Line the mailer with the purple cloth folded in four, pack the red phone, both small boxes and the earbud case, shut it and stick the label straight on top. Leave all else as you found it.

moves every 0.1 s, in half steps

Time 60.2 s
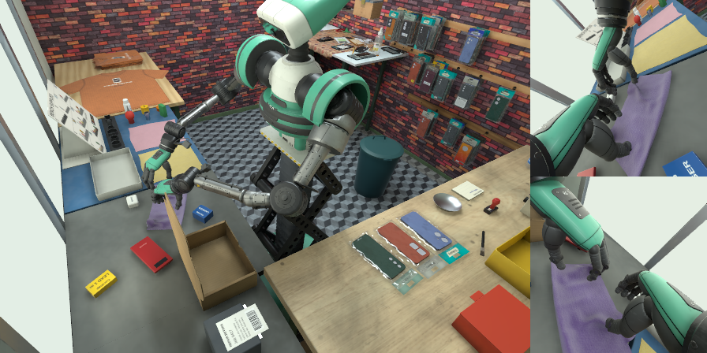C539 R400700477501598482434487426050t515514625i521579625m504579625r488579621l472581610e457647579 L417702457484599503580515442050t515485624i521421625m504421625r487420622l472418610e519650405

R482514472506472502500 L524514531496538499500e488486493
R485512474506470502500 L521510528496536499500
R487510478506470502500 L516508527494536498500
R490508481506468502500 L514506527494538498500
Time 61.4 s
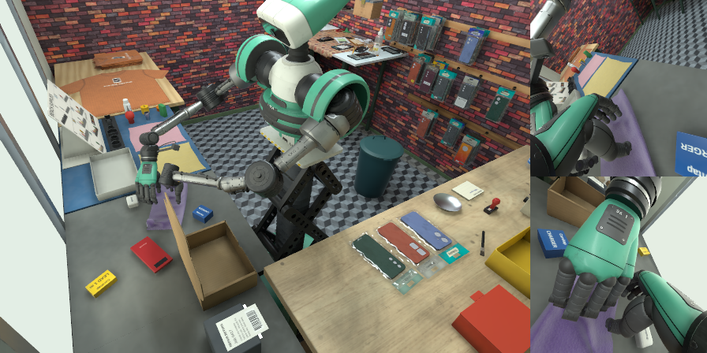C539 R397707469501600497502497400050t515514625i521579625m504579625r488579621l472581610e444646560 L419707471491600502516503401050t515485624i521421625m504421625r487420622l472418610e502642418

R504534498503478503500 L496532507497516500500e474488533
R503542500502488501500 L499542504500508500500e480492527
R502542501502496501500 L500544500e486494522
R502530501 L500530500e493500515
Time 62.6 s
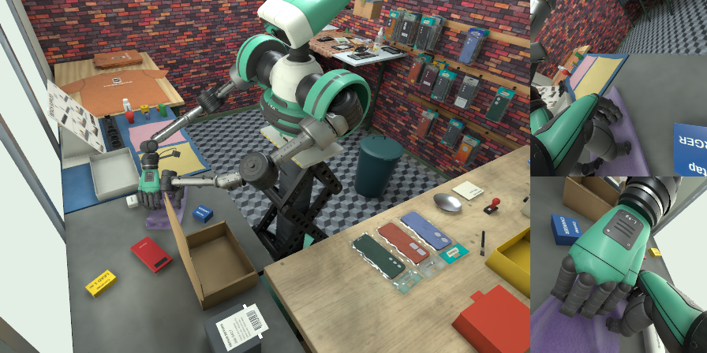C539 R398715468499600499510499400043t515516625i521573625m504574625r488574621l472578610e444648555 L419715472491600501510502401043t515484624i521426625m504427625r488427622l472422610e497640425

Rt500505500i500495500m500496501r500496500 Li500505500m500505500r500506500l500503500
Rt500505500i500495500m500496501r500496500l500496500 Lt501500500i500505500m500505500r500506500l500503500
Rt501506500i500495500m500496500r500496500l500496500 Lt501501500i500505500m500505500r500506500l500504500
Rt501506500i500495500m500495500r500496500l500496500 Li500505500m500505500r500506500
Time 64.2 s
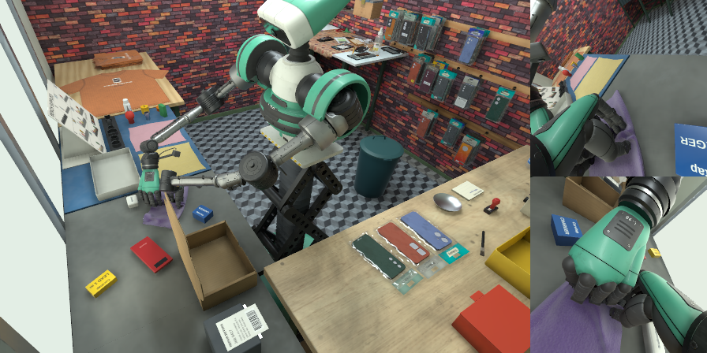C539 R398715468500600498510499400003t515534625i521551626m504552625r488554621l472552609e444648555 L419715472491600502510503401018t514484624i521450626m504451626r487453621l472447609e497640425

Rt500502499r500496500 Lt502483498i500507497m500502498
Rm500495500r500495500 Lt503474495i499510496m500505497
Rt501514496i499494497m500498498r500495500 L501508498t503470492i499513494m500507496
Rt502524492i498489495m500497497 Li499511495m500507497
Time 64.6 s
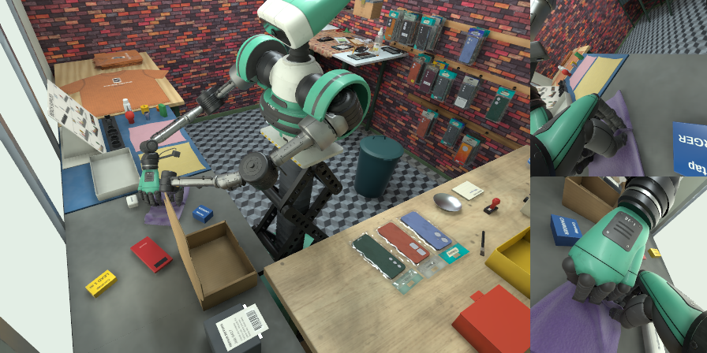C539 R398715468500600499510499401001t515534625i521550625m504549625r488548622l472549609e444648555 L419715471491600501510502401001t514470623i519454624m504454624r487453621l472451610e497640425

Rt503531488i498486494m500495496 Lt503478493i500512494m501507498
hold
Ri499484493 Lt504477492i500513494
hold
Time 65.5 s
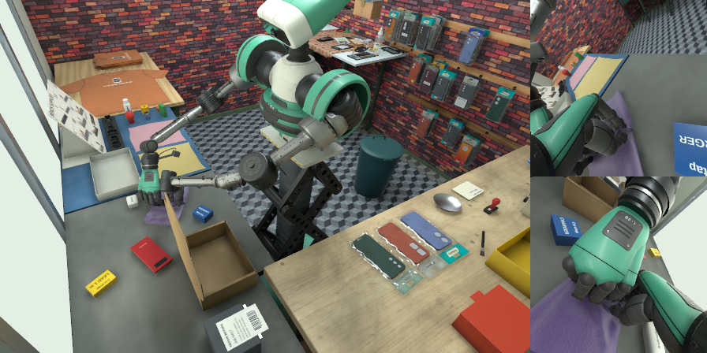C539 R398715468500600499510499400000t517538624i525550626m503549624r488547621l472549609e444648555 L419715472491600501510502401000t514468623i521454624m505454625r487453621l472451610e497640425

R500462503 L500460500m500506496e502484470
R500434500 L498432499
R500416500 L500414500
R500410500 L501408498
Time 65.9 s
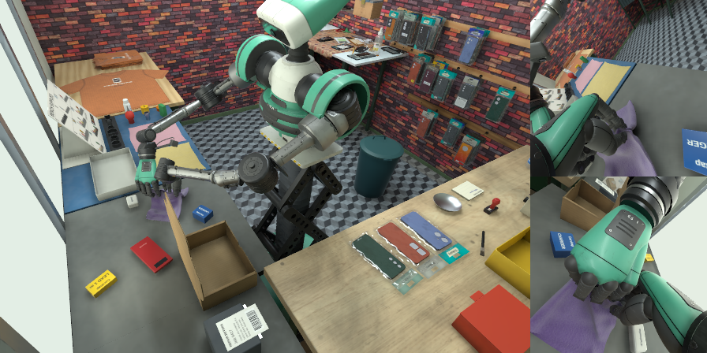C539 R398700469500600499510499400000t517538624i525550626m504549624r488547621l472549609e442645559 L419700471491600501510502401000t514468623i521454624m505454625r487453621l472451610e498636418

R500410500 L501410498
R505414497e483470511 L505416497
R513422488500498500500e484474507 L511424493502498501500
R535444474499488504500 L530442480498490506500e529478438
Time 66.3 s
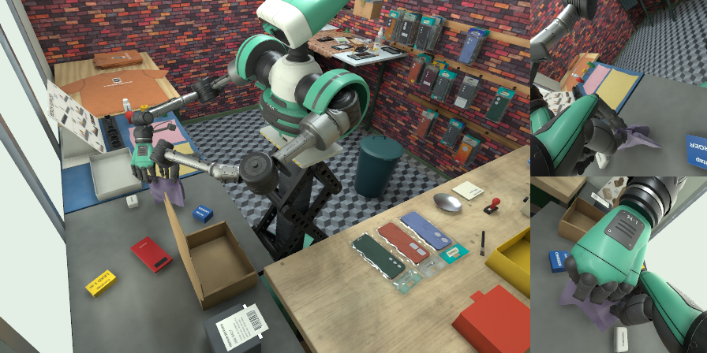C539 R399683467499600498511498401000t517538624i525550626m504549624r488547621l472549609e439639562 L420684470490599501512502401000t514468623i521454624m505454625r487453621l472451610e498630410

R556466458498480509500 L548462467497480510500e553486419
R573478444495474512500 L566476459497474513500
R583486436494472513500 L576486454497472513500
R585490436496472515500 L580490455497472513500
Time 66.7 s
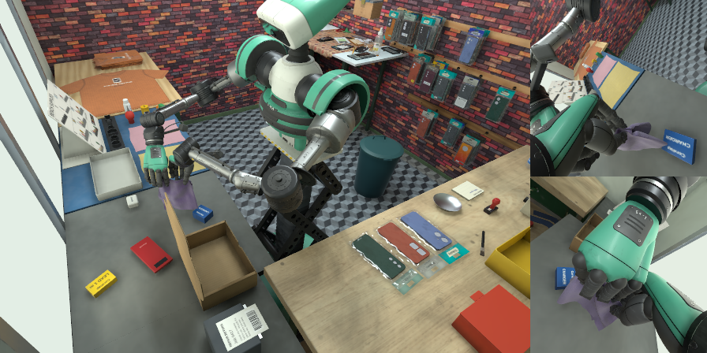C539 R415679455491599494530497404000t517538624i525550626m504549624r488547621l472549609e438640558 L434679461481598495530501405000t514468623i521454624m505454625r487453621l472451610e513628392

R585492436496472515500 L580490458497474513500
R585492436494472513500 L579490456494474513500
R577492442495474512500 L570492460495474512500
R548494465496484507500 L543496476498484506500
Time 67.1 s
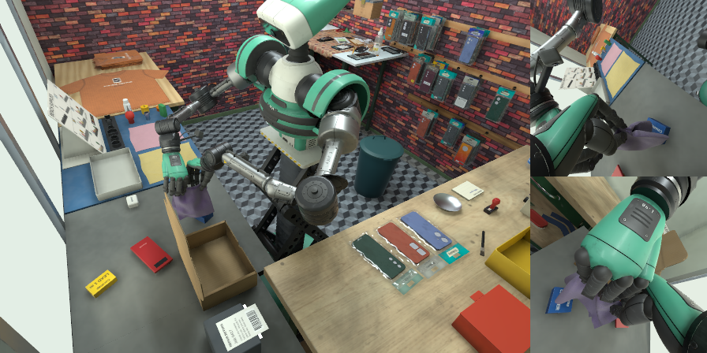C539 R431677442483598489547499412000t517538624i525550626m504549624r488547621l472549609e438644549 L449677452473596489547503412000t514468623i521454624m505454625r487453621l472451610e533627381

L515498494
hold
hold
hold
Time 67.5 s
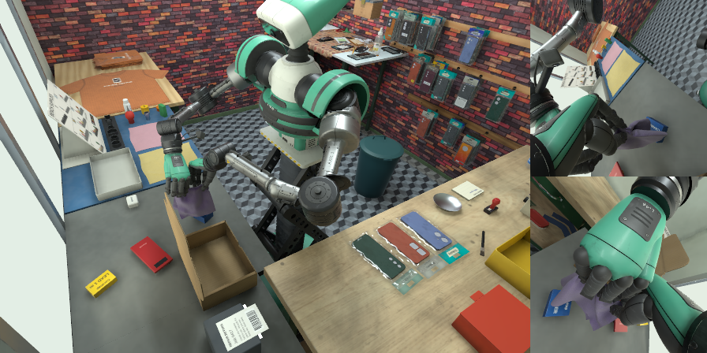C539 R431677441483598488548498412000t517538624i525550626m504549624r488547621l472549609e438644548 L449677452473596488548503412000t514468623i521454624m505454625r487453622l472451610e535627380

R501500498 L501498498
hold
L500500497
hold
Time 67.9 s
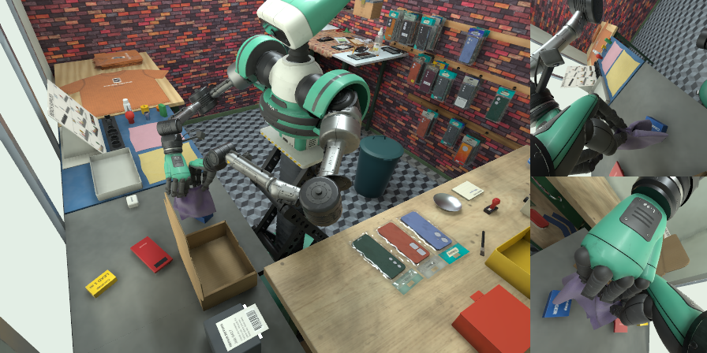C539 R431677441483598488548498412000t517538624i525550626m504549624r488547621l472549609e439644548 L450677452473596488547503412000t514468623i521454624m505454625r487453621l472451610e535627380

hold
hold
hold
hold
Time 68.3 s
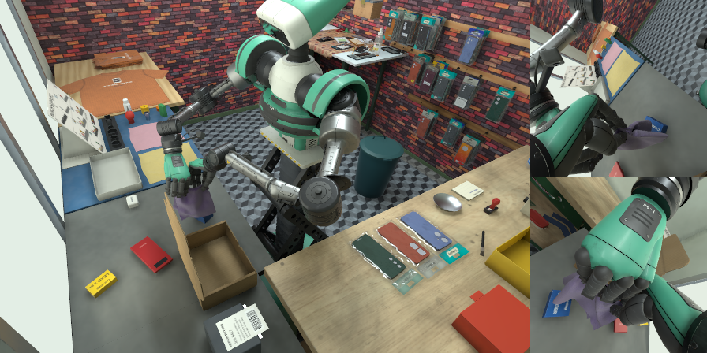C539 R431677441483598488548498412000t517538624i525550626m504549624r488547621l472549609e438644548 L449677452473596488547503412000t514468623i521454624m505454625r487453621l472451610e535627380

hold
hold
R520514467 L520516467
R540530434 L541530433
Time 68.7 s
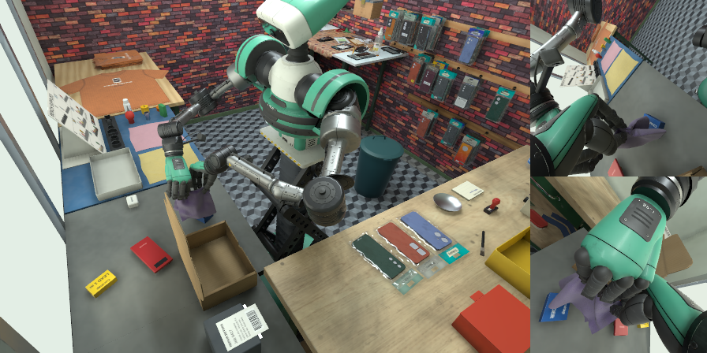C539 R434679437483598488548498412000t517538624i525550626m504548624r488547621l472549609e439645546 L452679448474596488548502412000t514468623i521454624m505454625r487453621l472451610e537627379

R548536418 L552536416e585478477
R548534418 L551534418e577474484
R544532422 L546534421
R542530425 L540532424
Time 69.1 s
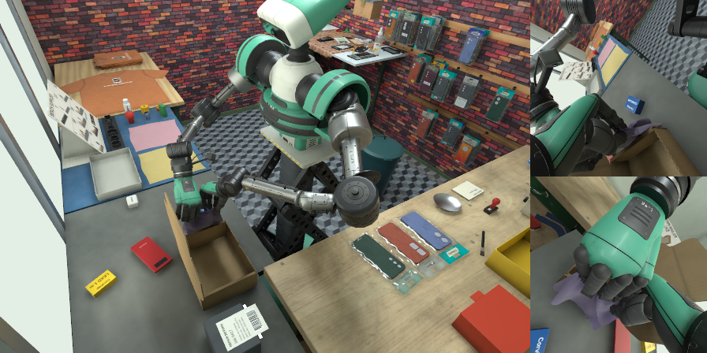C539 R443687420483598489548498412000t517538624i525550626m504548624r488547621l472549609e442648530 L462686430473596489548503412000t514468623i521454624m505454625r487453622l472451610e554622375

R539528426 L539528426
R538526427 L539526426498500499500
R536524429 L538524427
R534522432 L535524430
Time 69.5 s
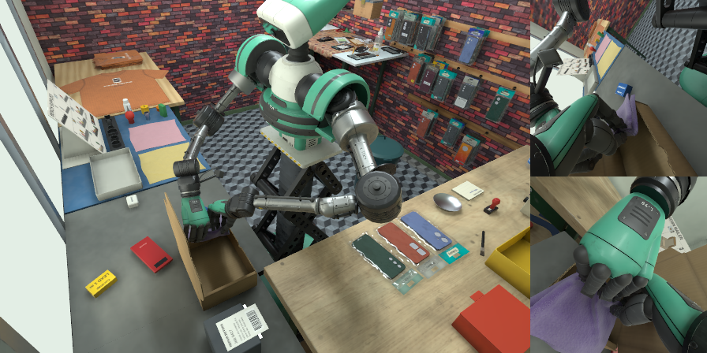C539 R451692404483598489548498412000t517538624i525550626m504548624r488547621l472549609e448649515 L469692415473596488548503412000t514468623i521454624m505454625r487453622l472451610e565618375

R532524438 L531524435
R528526442 L529526441
R527528447e525484445 L527528447
R526530451e517476449 L526530451
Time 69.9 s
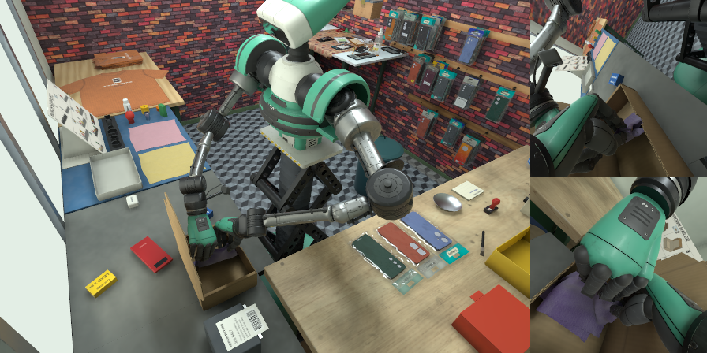C539 R457698392483598489548499412000t517538624i525550626m504548624r488547621l472549609e454647502 L475698403473596489548503412000t514468623i521454624m505454625r487453622l472451610e571617376

R519532459e513474456 L522534458
R516538466e516478459 L520538464
R512542473500500500500e520482464 L513540472
R510540479e521486468 L510540479
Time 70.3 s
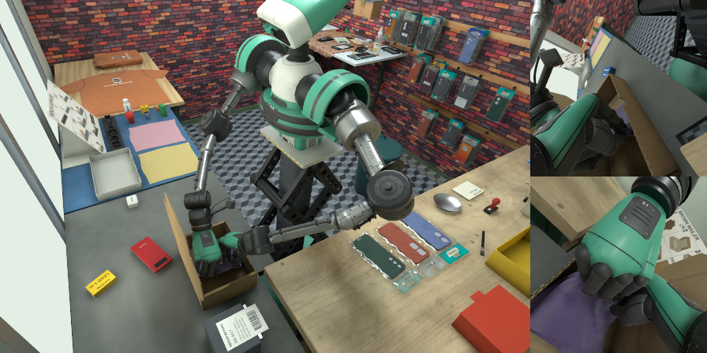C539 R460706385483598489548499412000t517538624i525550626m504548624r488547621l472549609e458642493 L479706396473596489548503412000t514468623i521454624m505454625r487453622l472451610e572618376

R505524488e514492480 L506526490
L503508497
L500500500
hold
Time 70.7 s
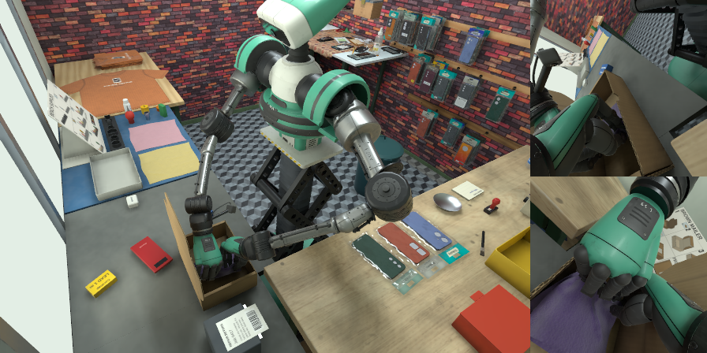C539 R461708384483598489548499412000t517538624i525550626m504548624r488547621l472549609e460641490 L479709394474596488548502412000t514468623i521454624m505454625r487453622l472451610e572619376

hold
hold
R498502499 L500498500
L499498502
hold
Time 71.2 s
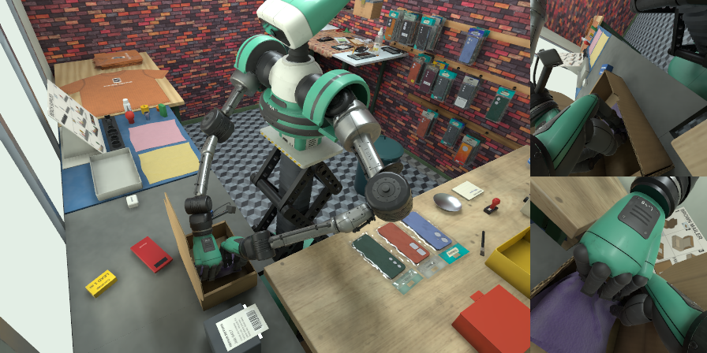C539 R461709384483598489548499412000t517538624i525550626m504548624r488547621l472549609e460641490 L479708394474596488548502412000t514468623i521454624m505454625r487453622l472451610e572619376

hold
hold
Rt501524490i494487494m501496498r500502500l500502501 Lt504479493i498510495m500505497r500498500l500499500
Rt500510496i496496498m501505500r499508501l499507501 Lt502489497i499498499m499495499r500492501l499491501
Rt499494499i498509499m500512500r500515501l499516501 Lt502501500i501486502m499484500r499485501l499485501
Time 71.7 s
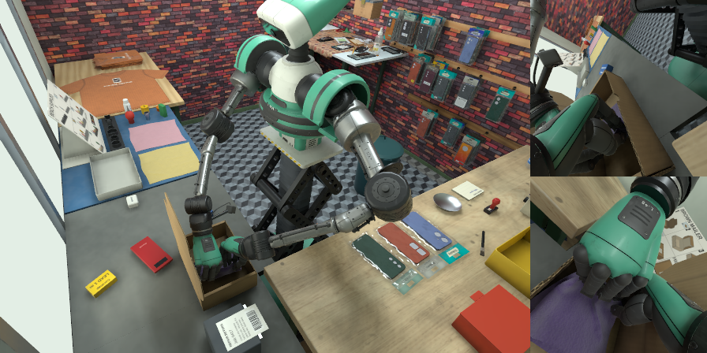C539 R461709384483598489548499412000t516539624i521553626m504550624r488550622l472551610e460641490 L479708395474596488548502412000t513466623i518452625m505452625r487451622l472449610e572619376

Rt499488500i500513499m500512500r500519501l500518500 Lt502506501i502483501r500481501l500483500
Rt500486501i499517500m500515501r500512500 Lt502510502i502482500m500486500r500487500l501491499
Rt500491501i499510500m500509501r500506499 Lt500506501i501491499r501494499l501494499
Rt500497501i500502500m500504501 Li501497500
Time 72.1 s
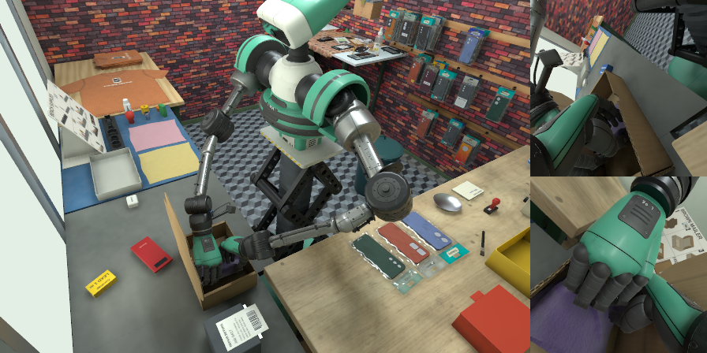C539 R461709384483598489548499412025t515527624i521568626m504566625r487566622l472569610e460641490 L479708395474596488548502412024t515473624i521433625m504435625r487433622l472434609e572619376

hold
R502490494t500501500 L504490495
R509476486e496480489 L510476488
R510450488e475466492 L510452488
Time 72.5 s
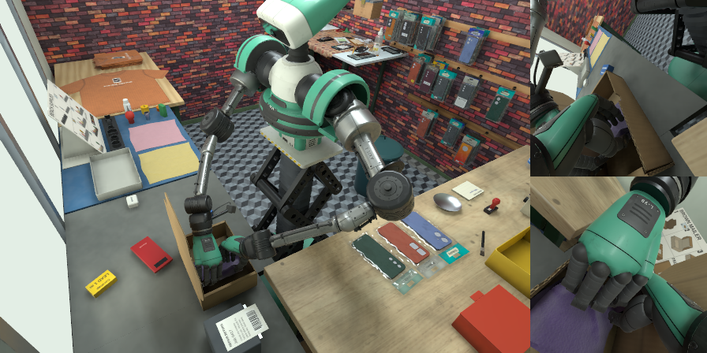C539 R461707383483598489548498412024t515527625i521566625m504566625r487567621l472569610e460639489 L480706394474596488548502412025t515473624i522433625m504433625r488433622l472431609e573618376

R504422498e448450506 L506424500
R499428510e446452512 L499428507
R499462510 L498460506
hold
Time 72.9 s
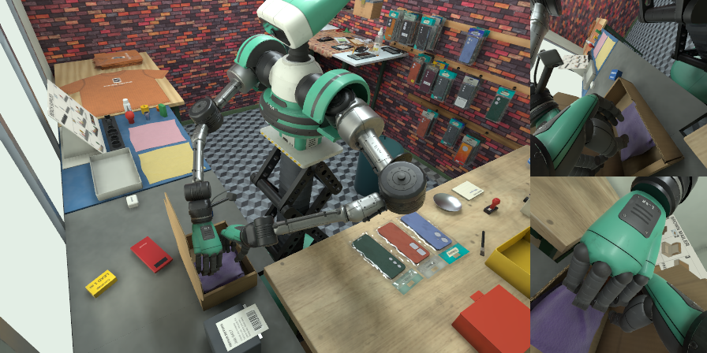C539 R462694383482598488548498412024t515527624i521566625m504566625r487567621l472569610e451631491 L480694394473596488548502412025t515473624i522433625m504433625r488433622l472431609e577612376

R501500498
L501500498
hold
R496498507t500497500i500503500m500503500r500503500l500502500 L500498500500498500500
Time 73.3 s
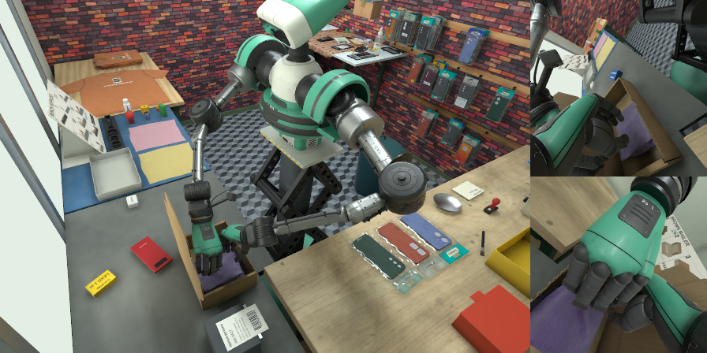C539 R462694383483598489548498412024t515527624i521566625m504566625r487567621l472569610e451631490 L480694394474596488548503412025t515473624i522433625m504433625r488433622l472431609e577612376

R478492539502498494500t500492500i500508500m500508500r500508500l500508500 L505490494504488498500
R461488574505496488500t500486500i500513500m500513500r500512500l500513500 L510482488507476495500
R457484595504496485500t500483500i500516500m500516500r500513501l500517500 L512480486505472494500
R462482601503496487500t500482500i500518500m500517500r500515501l501516498e440502593 L511480491504476495500
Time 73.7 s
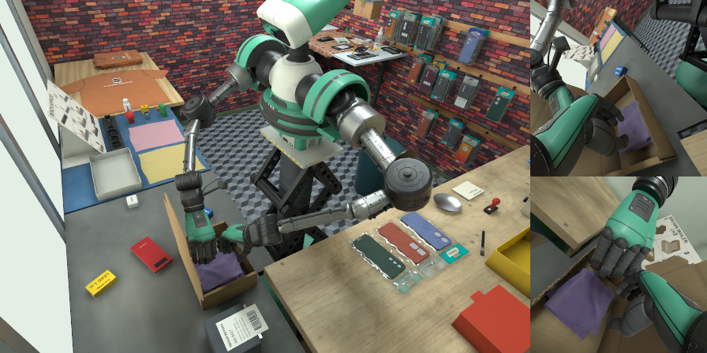C539 R456692395489599490550497413049t515515625i521579626m504579626r487579622l472583610e442633503 L482691391478597488560504420025t515473624i522433625m504433625r488433622l472431609e580610377

R469482602505494488500t500482500i500518500m500518500r500517500l501514496e449498595 L511482491505478497500
R473482603503494490500t500485500i500514500m500515500r500517499l501510496e457496595 L511484491505478497500
R476482603503494490500l500507497 L509486489505478494500
R478482604503494490500l499506497 L506486490505478494500
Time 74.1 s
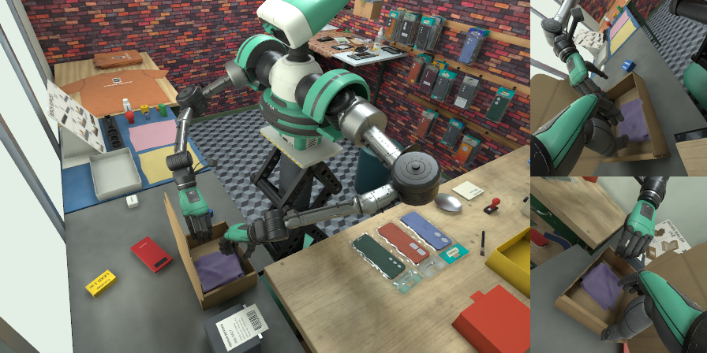C539 R451688417496600492553495415088t515495625i521598626m504598626r487598622l473597606e432632523 L484688389483598489572504431025t515473624i522433625m504433625r488433622l472431609e584607378

R480482604505494488500 L504484485505478497500
R482482605506492490500 L504484483505478497500t500502500i499498500m500498500r500498500l500498500
R482480602503490490500 L503482481507474495500
R482482600502488491500l500501500 L502480479508472494500
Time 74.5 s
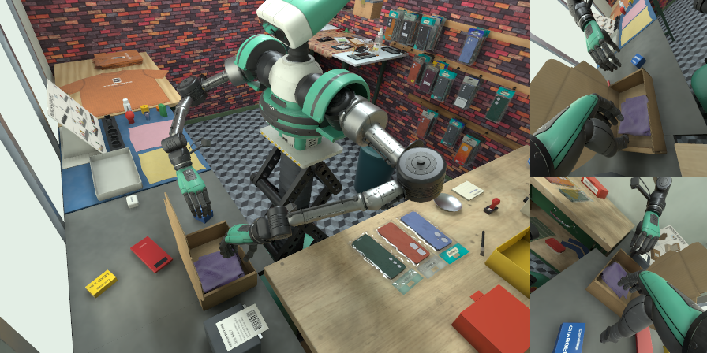C539 R447685438504600494557493418090t515494625i521599626m504599626r487600621l472599605e430630543 L485685386488599490583504444027t515474624i521432625m504432625r488432622l472430609e586605379

R478484588502484491500e499480570 L502478473508468494500
R473488572504480493500 L501478467508468494500
R466492547504478495500 L501476462508466494500
R455496522503476497500 L504474459508466494500
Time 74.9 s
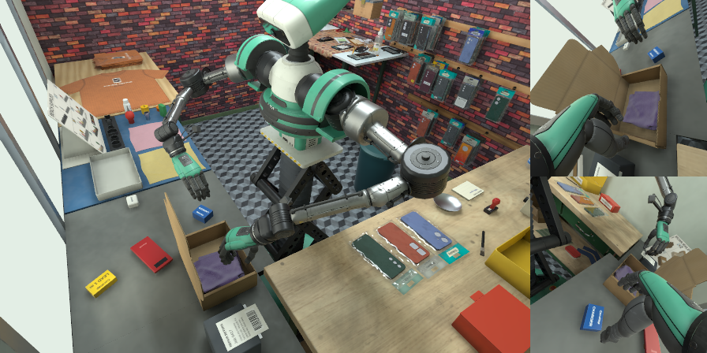C539 R442682454508600496567491426090t515494625i521599626m504599626r487600621l472600605e430627554 L486680380495600494594503466029t515475624i521431625m504432625r488431622l472430609e588603379

R443502496502474501500 L509472458510466495500
R431504479502472504500 L515470458510466495500
R421506467500470506500 L520466457508468494500
R412508462502468507500 L525466461508470494500
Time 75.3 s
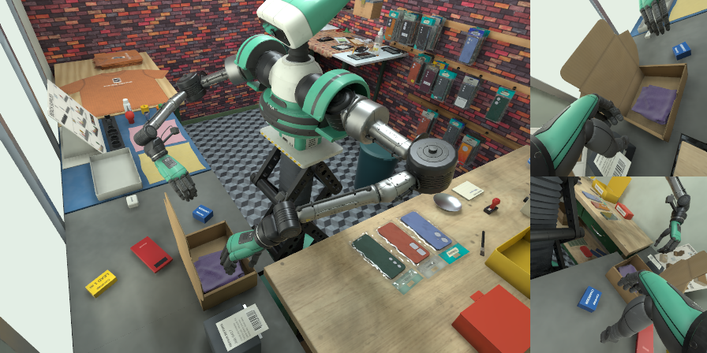C539 R428683451507600498580493441090t515494625i521599626m504599626r487600621l472600605e429628542 L489674371500600500599500490029t515475624i521431625m504432625r488431622l472430609e591600381

R406508465502468510500 L527466465508470496500
R406506475501468511500 L527466468508470496500
R410502495501468514500 L529468472510470495500
R421498510501468514500 L525470474508474496500
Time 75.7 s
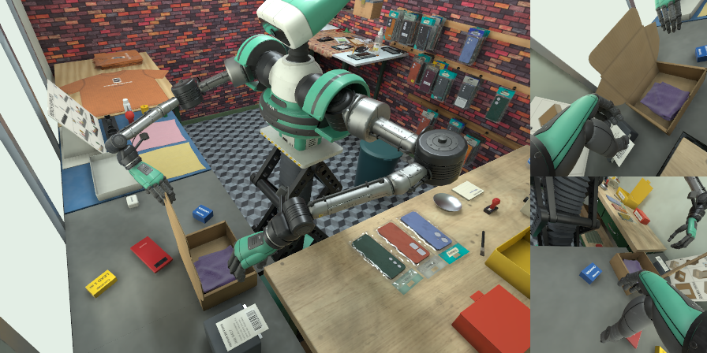C539 R408684447501600500592499462090t515494625i521599626m504599626r487600621l472600605e430624520 L494667364503600507599496512029t515475624i521431625m504432625r488431622l472430609e595596384

R450498513502480510500 L516482484505484497500
hold
L500498500
hold
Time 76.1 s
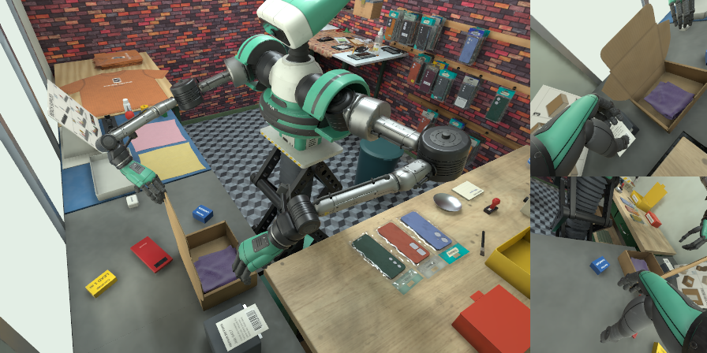C539 R402684448497600501595503470090t515494625i521599626m504599626r487600621l472600605e431621513 L496665362504599510598494519029t515475624i521431625m504432625r488431622l472430609e596595384

hold
hold
R499498502
hold
R497500503 B500500502
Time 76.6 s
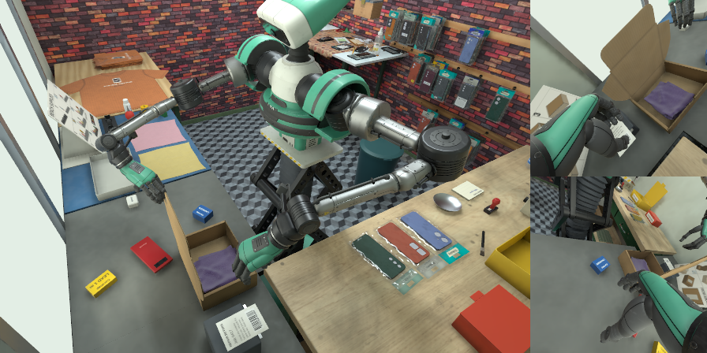C539 R402684448497600501595504470090t515494625i521599626m504599626r487600621l472600605e431621514 L496664362504599510598494519029t515475624i521431625m504432625r488431622l472430609e596595384

R499500504 B500500503
R499500507500502500500 B500500504
R498500509 B500500504
R497500510500502500500 B500499505
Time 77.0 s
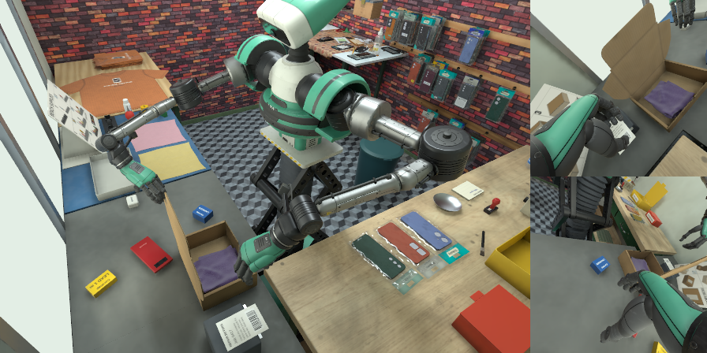C539 R402684448497600501595504470090t515494625i521599626m504599626r487600621l472600605e430621514 L498665362504599510598494520029t515475624i521431625m504432625r488431622l472430609e597595385

R497500510500504500500 B499499506
R495500512 B499499508
R496500515500504500500e491494516 B500500508
R496498515 L502500501e504508501 B500499509
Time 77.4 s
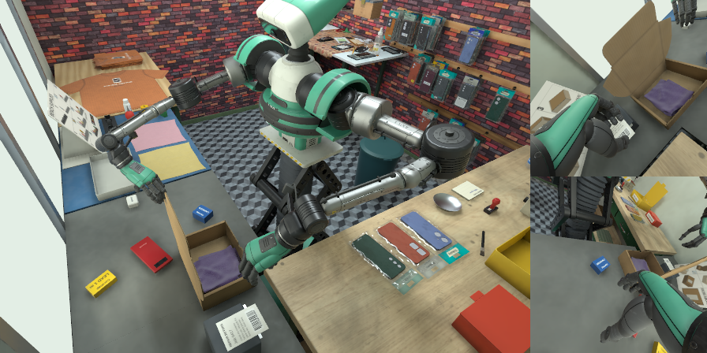C539 R402684449497600501595504470090t515494625i521599626m504599626r487600621l472600605e429621516 L500664361503599510597495522029t515475624i521431625m504432625r488431622l472430609e599595387

R494498516500504500500 B500499510
R493500518500504500500 B500499511
R493500520500504500500 B500499511
R493500520500504500500 B500499512
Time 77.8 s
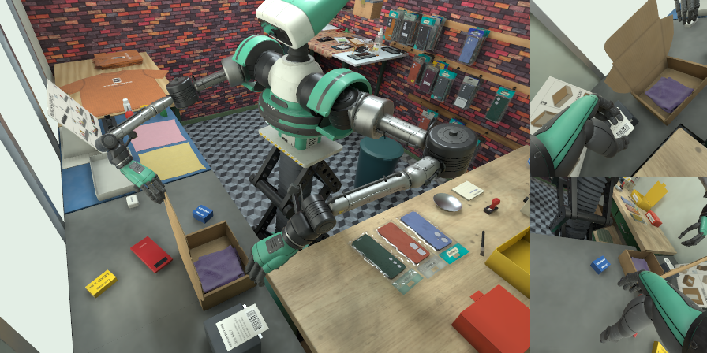C539 R402684449496600501595504470090t515494625i521599626m504599626r487600621l472600605e426621518 L504665361503599510597494525029t515475624i521431625m504432625r488431622l472430609e603596390

R493498520500506500500 B500499513
R492500522500506500500 B500499514
R492500525500506500500 B500499515
R492500528500506500500 B500499515
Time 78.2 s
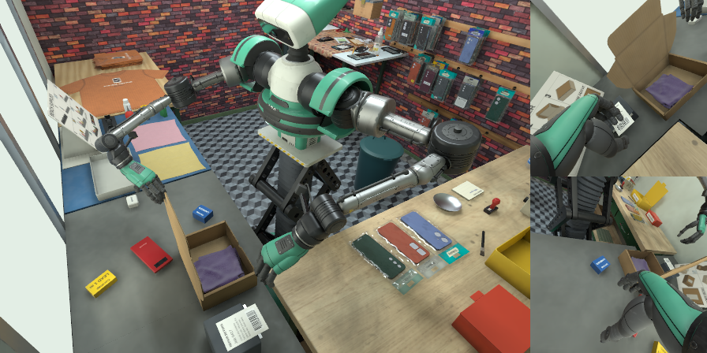C539 R402684448496600501595504470090t515494625i521599626m504599626r487600621l472600605e424622519 L510665360503599510596495529029t515475624i521431625m504432625r488431622l472430609e607596393

R490498528500506500500 B500499516
R490500528500506500500 B499498517
R491500529500508500500 B499498518
R490500531501508498500 B500499518
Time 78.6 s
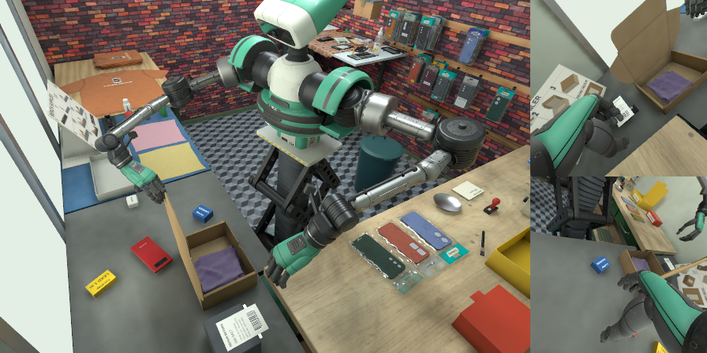C539 R402684449496600501595504470090t515494625i521599626m504599626r487600621l472600605e421622522 L516665360502599510594494533029t515475624i521431625m504432625r488431622l472430609e612596398

R489498532501508498500 B500499519
R490500531500508500500 B500498519
R490500531500508500500 B500498520
R489500535500508500500 B500499521
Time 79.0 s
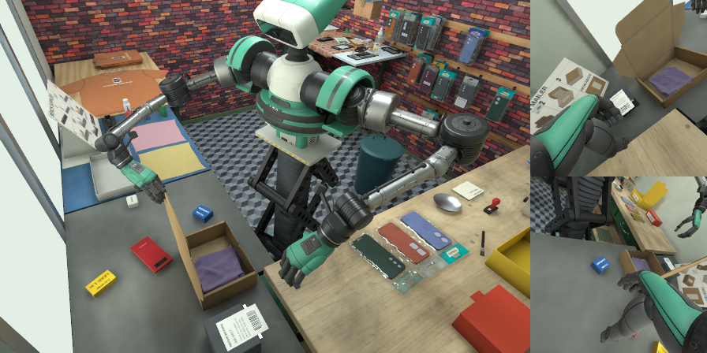C539 R402684449496600501595504470090t515494625i521599626m504599626r487600621l472600605e418622523 L523665360502599510592495538029t515475624i521431625m504432625r488431622l472430609e617596403

R488498537500508500500 B499499521
R488498537500508500500 B499498521
R488500537500508500500e495494537 B500498522
R488500537500510500500e493490539 B500498523
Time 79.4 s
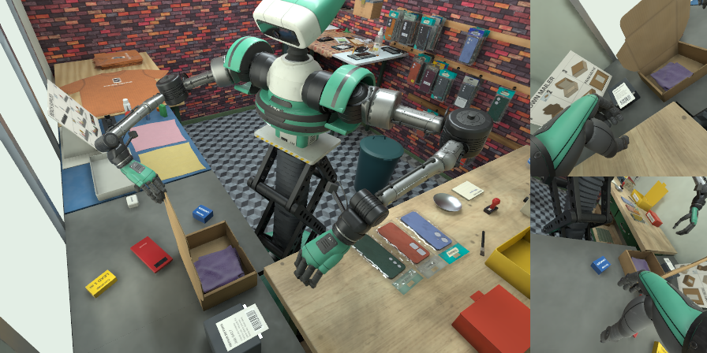C539 R402684449496600501595504470090t515494625i521599626m504599626r487600621l472600605e415622525 L532665361501599510590495544029t515475624i521431625m504432625r488431622l472430609e622596409

R486500538500510500500 B500498523
R488500539501510498500 B500498524
R488498539500510500500 B500498524
R488498539500510500500 B499498524
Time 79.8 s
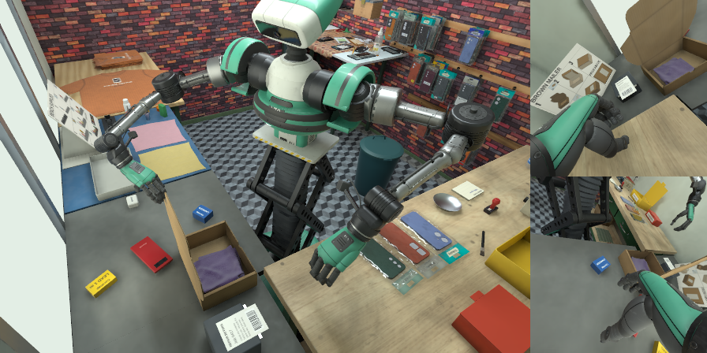C539 R402684448496600501595504470090t515494625i521599626m504599626r487600621l472600605e411620526 L541665362500599510586494550029t515475624i521431625m504432625r488431622l472430609e627596417

R486500541500510500500 B499498525
R486500541500510500500 B500498525
R486500541500510500500 B500498525
R484500541501510498500 B500498525
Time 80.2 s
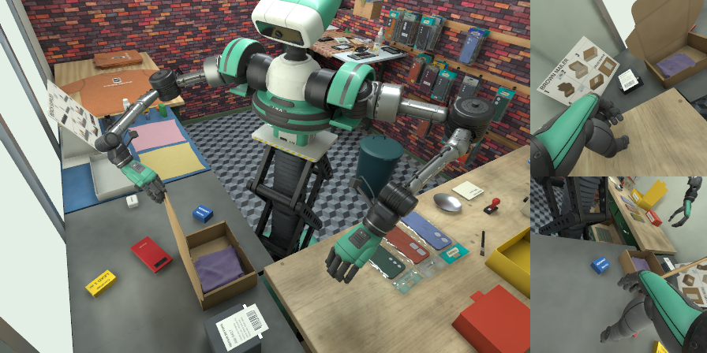C539 R402684449496600501595504469090t515494625i521599626m504599626r487600621l472600605e408619528 L550665364499599510582495557029t515475624i521431625m504432625r488431622l472430609e632596425

R484500541501510498500 B500498526
R488500542500510500500 B500498526
R488500542500510500500 B499498526
R487500544500510500500 B499498526
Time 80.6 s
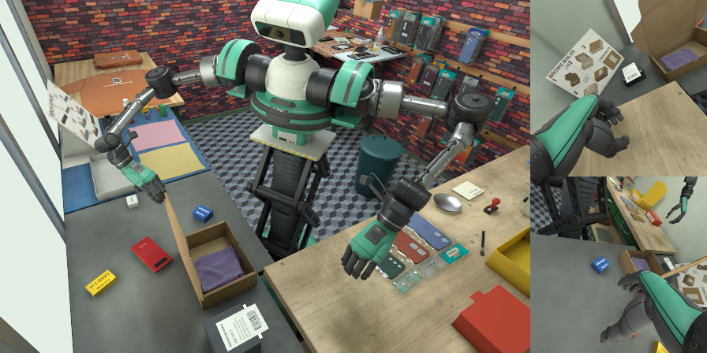C539 R402684448496600502595504470090t515494625i521599626m504599626r487600621l472600605e405617528 L559665366499599510578495563029t515475624i521431625m504432625r488431622l472430609e637596434

R485498542500510500500 B499498526
R485498542500510500500 B500497526
R485500542500510500500 B500497526
R485500542500510500500 B500498526
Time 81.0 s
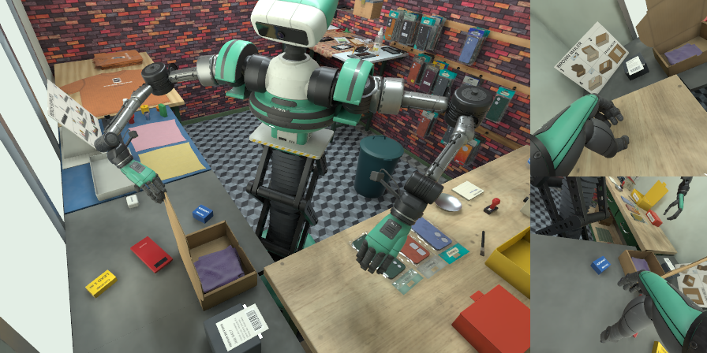C539 R402684449496600501595504470090t515494625i521599626m504599626r487600621l472600605e402613528 L569665370498599510573495568029t515475624i521431625m504432625r488431622l472430609e641596443

R485500542500510497500 B500498526
R487498544501510498500 B500498526
R487500544500510500500 B499498526
R485500542500510500500 B499498526
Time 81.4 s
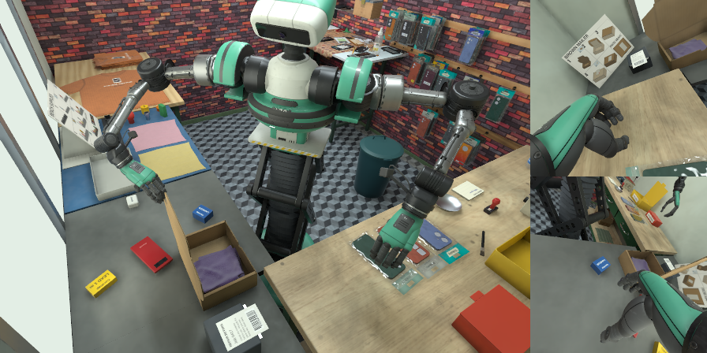C539 R402684449497600501595504470090t515494625i521599626m504599626r487600621l472600605e400608527 L578665374497599510567495574029t515475624i521431625m504432625r488431622l472430609e644596453

R486500541500510500500 B500498525
R486498541500510500500 B500498525
R485500540500510500500 B500498525
R485500540500510500500 B500498525
